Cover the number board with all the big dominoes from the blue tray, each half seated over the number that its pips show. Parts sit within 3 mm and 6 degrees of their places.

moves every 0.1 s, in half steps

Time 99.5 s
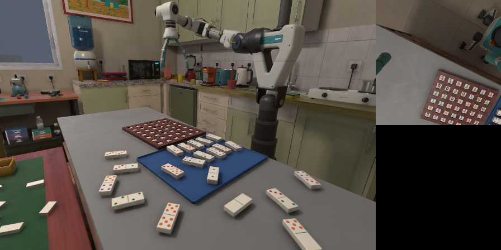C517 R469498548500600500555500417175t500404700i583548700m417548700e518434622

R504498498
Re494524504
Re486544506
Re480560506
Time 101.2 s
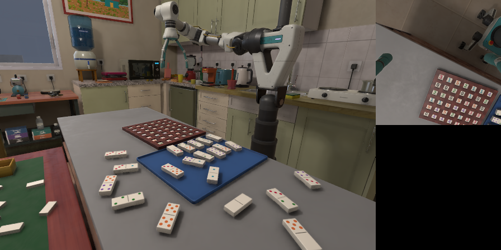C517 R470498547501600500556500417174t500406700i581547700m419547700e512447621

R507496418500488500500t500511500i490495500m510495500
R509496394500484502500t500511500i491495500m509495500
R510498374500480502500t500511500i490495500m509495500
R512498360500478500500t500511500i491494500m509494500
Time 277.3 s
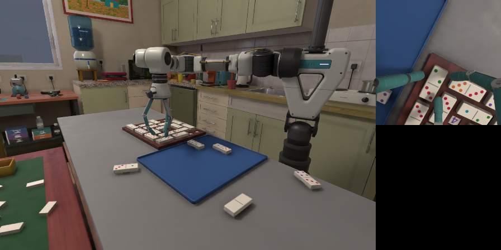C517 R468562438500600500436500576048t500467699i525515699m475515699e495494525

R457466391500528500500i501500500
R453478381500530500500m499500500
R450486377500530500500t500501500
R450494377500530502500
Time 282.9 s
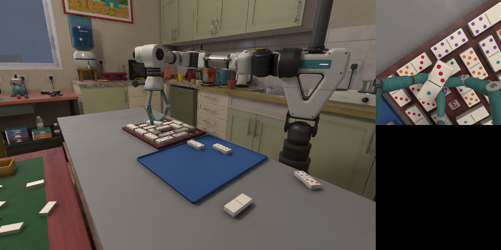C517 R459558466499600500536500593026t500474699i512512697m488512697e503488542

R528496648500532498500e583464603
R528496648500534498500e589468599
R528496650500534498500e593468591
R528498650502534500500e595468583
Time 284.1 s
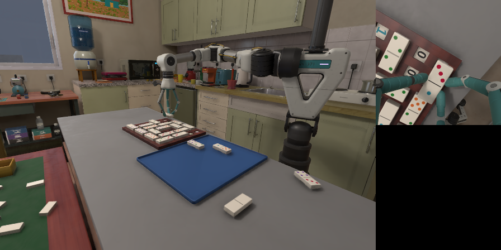C517 R468564521500600500572500569026t500474699i512512697m488512697e540476574

hold
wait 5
R500498498
hold
hold
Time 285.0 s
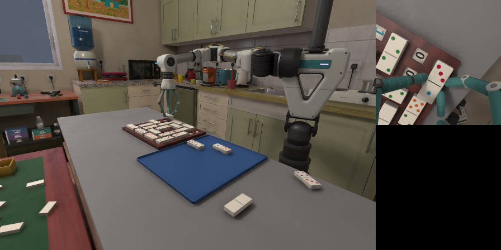C517 R468565521500600500572500569026t500474699i512512697m488512697e540476574

hold
hold
R502508496500502500500
R500520494
R500526494
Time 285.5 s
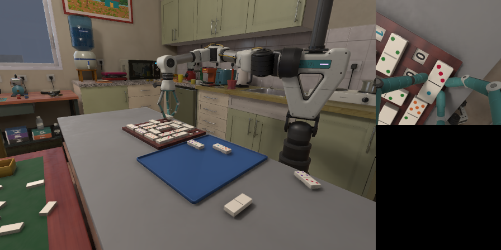C517 R468566521500600500572500569026t500474699i512512697m488512697e539477573

R500526496
R502520498e492514498
R502514500
R502508500
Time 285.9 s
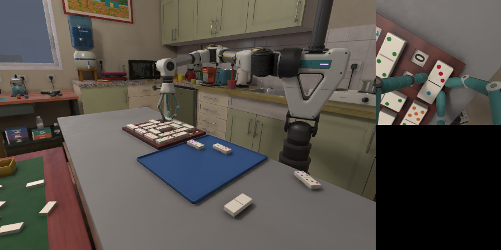C517 R467570520500600500573500569026t500474699i512512697m488512697e538478573

hold
hold
hold
R502498500t500508499i496495499m504495499
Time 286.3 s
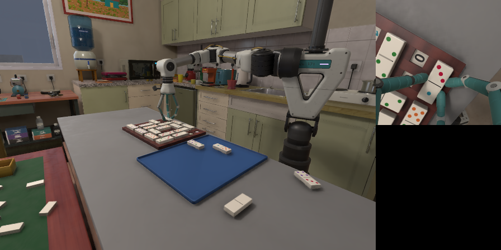C517 R467571520500600500573500569026t500474699i511512697m488512697e538478573

R502496500t500499500i500500501m500500501
Ri501500500m499500500
R502496500t500498500i501500500m499500500
R502490498t500498500i502501499m498501499
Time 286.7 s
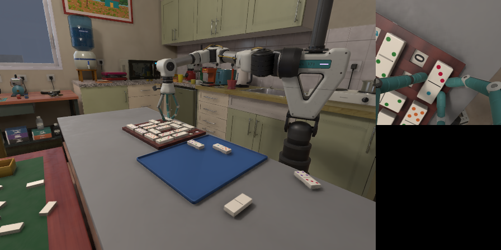C517 R467570521500600500573500569030t500472699i512513697m487513697e538478573

R504480498t500498500i503501500m497501500
R506464494t500497500i504502500m497501500
R510450486t500499500i505502501m495502501
R521444458i508501501m492501501
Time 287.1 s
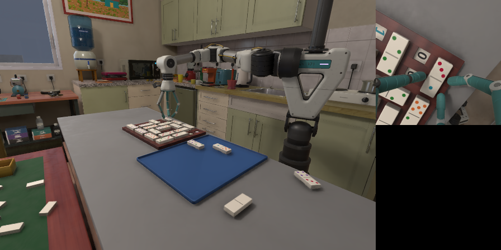C517 R468566520500600500573500569037t500469699i516515697m484515697e539477573

R535446428t500501500i508500501m492501501e484496490
R547456397i507500501m493500501e468504482
R556470375i504500501m496500501e454510475
R562482365500502500500e444510467
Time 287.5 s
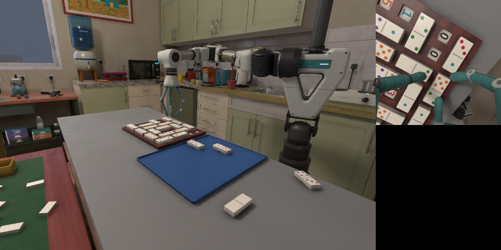C517 R475559504500600500573500569046t500470699i525515699m475515699e536477571

R566490359m499500501e433512459
R566494359e425516449
R566496359e419522441
R566498359e413526429
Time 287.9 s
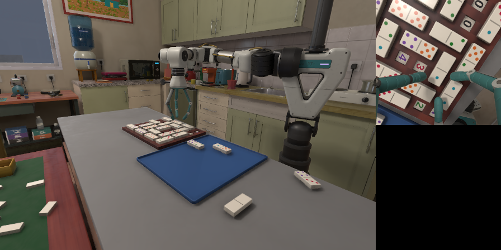C517 R485558482500600500573500568047t500470699i526515699m474515700e525479564

R566498359500502500500e409534421
R568498359i501500500e407540409
R568498359
R566504359
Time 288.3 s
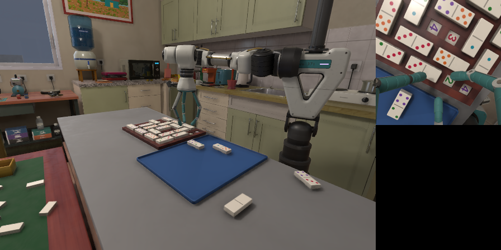C517 R495559460500600501574500567047t500470699i526515699m474515700e510485550

R566510361
R560522375
R553530393
R539538424
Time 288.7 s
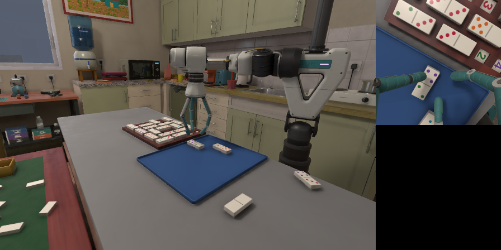C517 R504562441500600501574500567047t500470699i526515699m474515700e497492531

R525540452
R514532476
hold
hold
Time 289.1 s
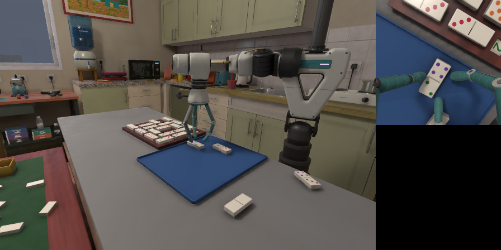C517 R506567436500600501574500567047t500470699i526515699m474515700e495496524

hold
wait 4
R504496504
hold
hold
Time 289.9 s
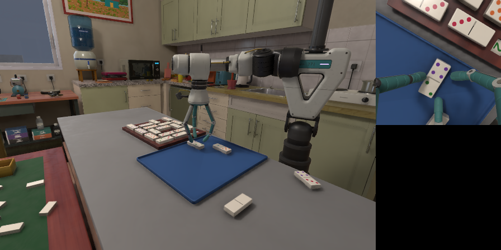C517 R506567437500600500574500567047t500470699i526515699m474515700e495495524

hold
hold
R502510498
R502520496
R502526496
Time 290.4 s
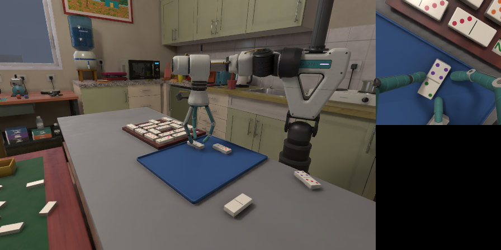C517 R506568437500600500574500567047t500470699i526515699m474515700e495496524

R502522496
R502512498
hold
hold
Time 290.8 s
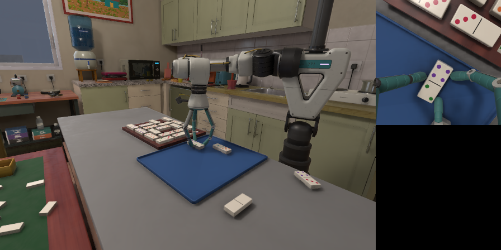C517 R506572436500600500574500567047t500470699i526515699m474515700e495496524

hold
R502500500t500502500i498499500m502498500
Rt500504500i496498500m504497500
Rt500504500m504497500
Rt500504500i496498500m505498500
Rt500499500i496498500m500500499
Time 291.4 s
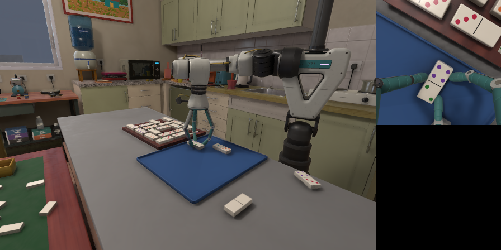C517 R506572436500600500574500567040t500473699i523514699m477513700e495497524

Ri496497500m499500500
hold
Ri496497500
R504494500t500503499i498498499m503498499
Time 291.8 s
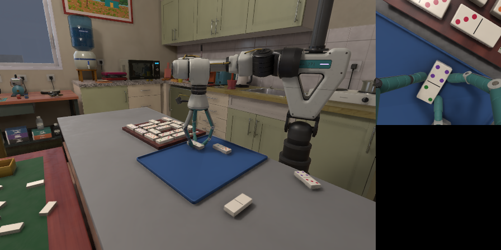C517 R506572436500600500574500567040t500471699i520512699m476513700e495497524

R504488500t500508498i492495497m510494497
R504474500500502500500t500514497i486491495m517491495
R502460502500506500500t500515496i485490494m515491495
R502454504500516500500t500516496i487488495m509492497
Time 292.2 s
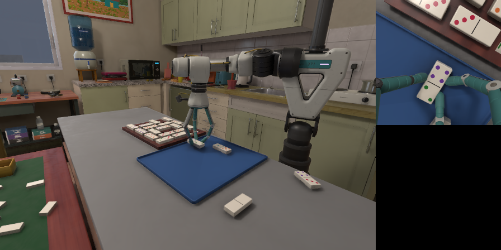C517 R506569436500600500575500567028t500473699i513511698m487511697e495496524

R502454508500526500500i490489496m509491497
R502458514500538500500t500514497
R502462522500546500500
R504466532500550500500
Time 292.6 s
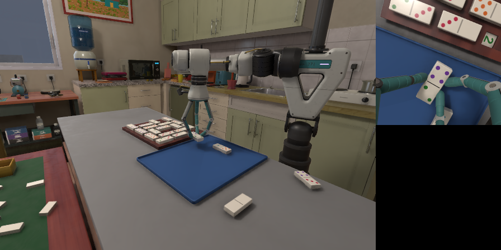C517 R506563438500600500585500553026t500473699i511511697m488511697e495495526

R502472540500552500500i492489496m506491496
R503476544500552500500
R503482546502552500500
R503488548502552500500t500515496i493488496m505491497
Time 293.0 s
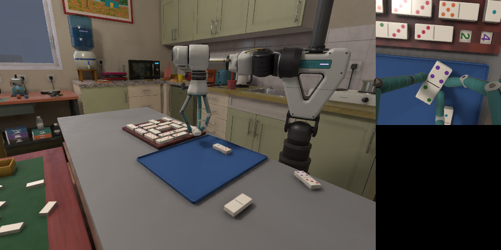C517 R506559444500600500596500527026t500473699i511511697m488510697e498492532

R503490548502552500500
R503492550500552500500
R503494550500552500500
R503496548500552500500i494487496m505490498
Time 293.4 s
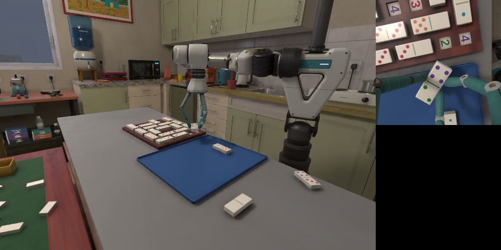C517 R506558451500600500600500503026t500473699i511510697m488510697e503488540

R503498548500552500500e537484552
R503500548500550500500
R503502548500550500500
R503504548500552500500
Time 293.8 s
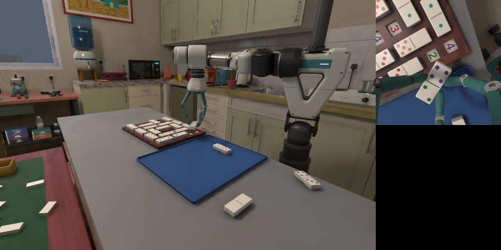C517 R506558458500600500597500475026t500472699i512510697m488510697e508485548

R503506548500552500500
R503510548502552500500i495487497m504490498
R503514544500552500500
R502518538500548500500
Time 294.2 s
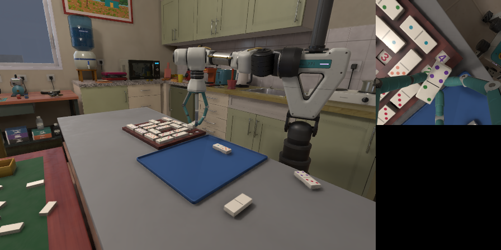C517 R506560466501600500586500449026t500472699i512510697m488510697e514482555

R502520528500542502500
R502520520502534500500t500516496m503490497
R502518510500526500500
R502512504500516500500
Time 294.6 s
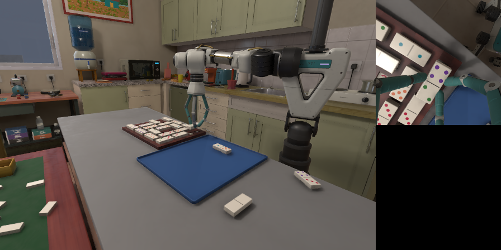C517 R505564470501600500571500430026t500472699i512510698m488510697e517480558

hold
hold
Ri496487497m502490498
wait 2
R504506500500498500500
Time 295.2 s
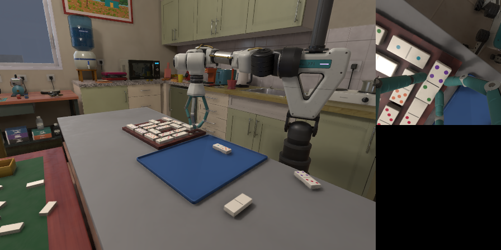C517 R505565471501600500569500427026t500472699i512510698m488509697e517480558

R506518498
R506524498500496500500
R506524498i496486497m501490498
R504520500
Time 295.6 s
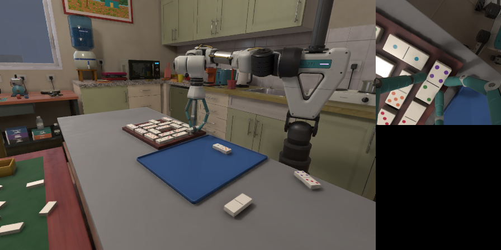C517 R506568470501600500570500428026t500472699i512509698m488509697e517480557

R504514500500500502500
R502508500
hold
hold
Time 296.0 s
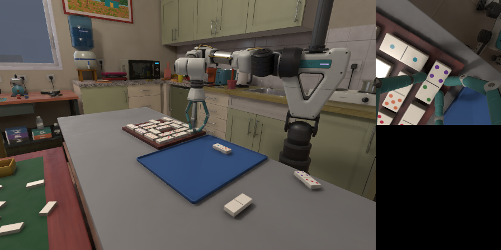C517 R506570470500600500570500428026t500472699i512509698m487509697e516480557

hold
Rt500508498i498493498m500495499
R502496500t500499500i500500501m500500501
Ri501500500m499500500
Rt500499500i502501500m498501500
